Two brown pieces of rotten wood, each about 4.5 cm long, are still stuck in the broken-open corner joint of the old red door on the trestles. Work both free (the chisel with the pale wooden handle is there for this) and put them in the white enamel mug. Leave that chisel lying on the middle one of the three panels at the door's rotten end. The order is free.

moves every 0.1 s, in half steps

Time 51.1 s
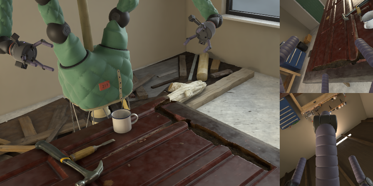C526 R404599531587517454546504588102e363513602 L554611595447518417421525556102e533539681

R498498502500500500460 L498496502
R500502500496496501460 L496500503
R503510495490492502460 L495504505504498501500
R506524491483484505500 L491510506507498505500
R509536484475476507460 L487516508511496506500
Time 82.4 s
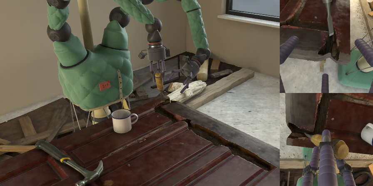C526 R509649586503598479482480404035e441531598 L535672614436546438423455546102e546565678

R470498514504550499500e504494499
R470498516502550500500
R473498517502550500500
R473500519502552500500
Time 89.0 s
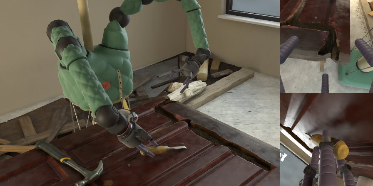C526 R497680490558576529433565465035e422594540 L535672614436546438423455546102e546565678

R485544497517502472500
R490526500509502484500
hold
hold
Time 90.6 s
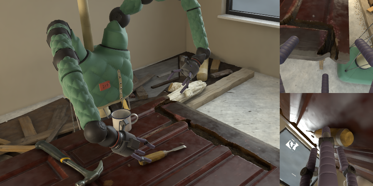C526 R493680489567566534441575471048e419602539 L533673613436550442424456547102e546564677

R413408516500500500540 L477504498524526475500
R396408523500500500540 L475504496526530473461
R389406526500500500540 L475504496528532473500
R385408529500500500538 L475502496528532473500
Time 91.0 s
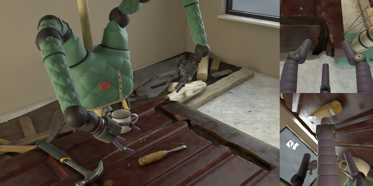C526 R478666492568566533441575471088e407581538 L530674613436566461426459554062e542558671

R395414527 L477504496527532471500
R411428524 L479502496527532471500
R436448518 L479502496527532471500
R463470511 L477504496528532473500
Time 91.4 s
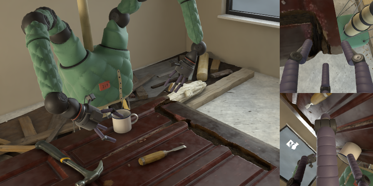C526 R464655495568566533441575471101e396566541 L526675612442580483430462560060e538552663

L479506496528530473500
L479506498528530473500
L482510499527532471500
L484514499527532471500
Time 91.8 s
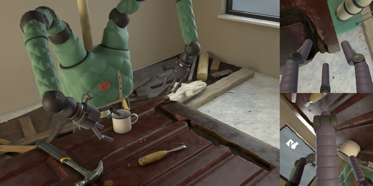C526 R463655495568566534441575471102e395565542 L523676611454589505435462566060e533549655

L486520499527532471500
R498496502 L488526500526532473500
L490526500524528475500
L492524501520524478500
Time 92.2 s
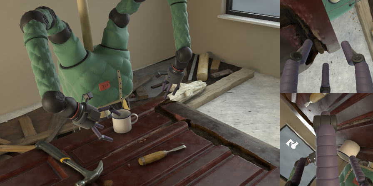C526 R463655495568566534441575471102e395565542 L521681611469592524441461571060e529551645

L496516501515518483500
hold
hold
hold
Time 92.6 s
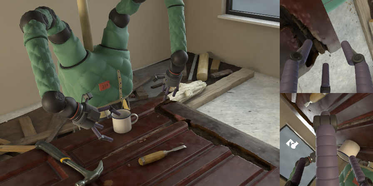C526 R463655495568566534441576471102e395565542 L521682611476592531443461572060e526553640

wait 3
R503496504 L501498504
hold
L501498506
hold
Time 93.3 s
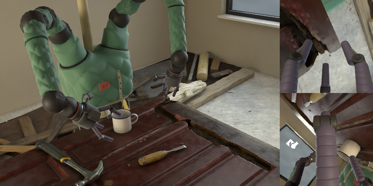C526 R463655495568566534441576471102e395565542 L521683611476592531443461573060e526553640

hold
L500498502
hold
L500500502
L499512504
L497524507
L497530507
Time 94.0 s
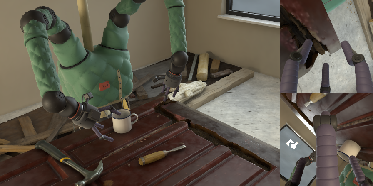C526 R463655495568566534441576471102e395565542 L521684611476592531443461573060e527554639

L497530507
L499524504
L497520505
L499512504
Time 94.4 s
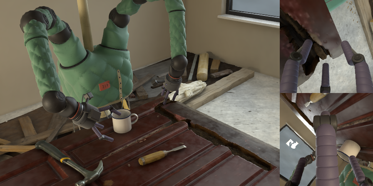C526 R463655495568566534441576471102e395565542 L520689612476592531443461573060e528558638

L499508504
hold
hold
hold
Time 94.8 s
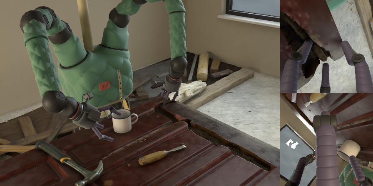C526 R463655495568566534441576471102e395565542 L520690612476592531443461573060e528559638

L498498502500500500485
hold
hold
L500496502
hold
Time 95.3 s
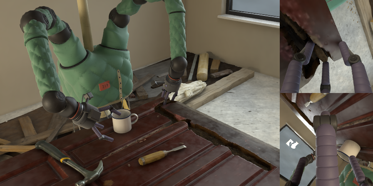C526 R463655495568566534441576471102e395565542 L520690612476592531443461573051e528559638

hold
hold
hold
L500498502498500500504
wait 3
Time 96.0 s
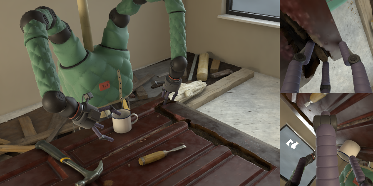C526 R463655495568566534441576471102e395565542 L520690612476592530443461573051e528559638

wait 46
L500488502
L500476500
L501458496500498500500
L496444489500496502500
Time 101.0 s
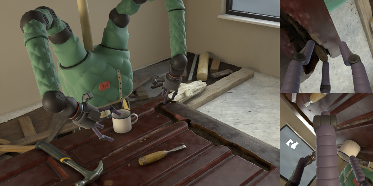C526 R463655495568566534441576471102e395565542 L520687611476592530443461573051e528557639

L473436464499486506500
L446434439496476513500
L422436417495466519500
L410436405494460521500
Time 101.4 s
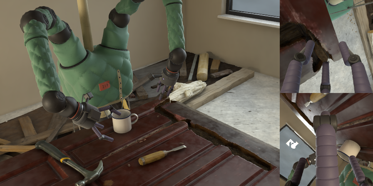C526 R463655495568566534441576471102e395565542 L512677602467591525437459566051e524551638

L405434399492458524500
L404434397492456524500
L404432397492456524500
L404434397492456524500
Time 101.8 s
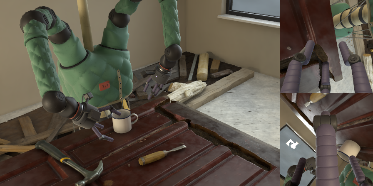C526 R463655495568566534441576471102e395565542 L497667585452587513428453551051e518547634

L404438397492456524500
L406444397492456524500
L408456397492456524500
L411470400492454526500
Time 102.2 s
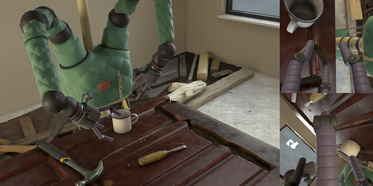C526 R463655495568566534441576471102e395565542 L483659569441581497424446536051e513545631

L413486402490454526500
L418500405490454524500
L425510412492456522500
L435518424493462519500
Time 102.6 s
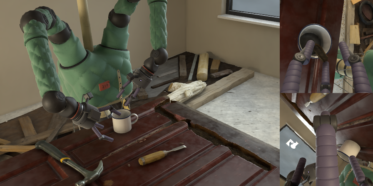C526 R463655495568566534441576471102e395565542 L470659553434572479425437520051e509548625

L454530447494472513500
L472538467
L485540486499492504500
L495534495498496502500
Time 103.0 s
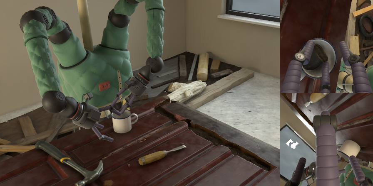C526 R463655495568566534441576471102e395565542 L465665547433569472426434514051e507554621

L498520500
hold
hold
hold
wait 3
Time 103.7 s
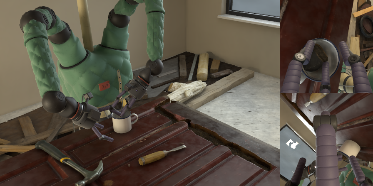C526 R463655495568566534441576471102e395565542 L465667547433568471426434514051e507556620

hold
L493496505
L487496508
L487496508
hold
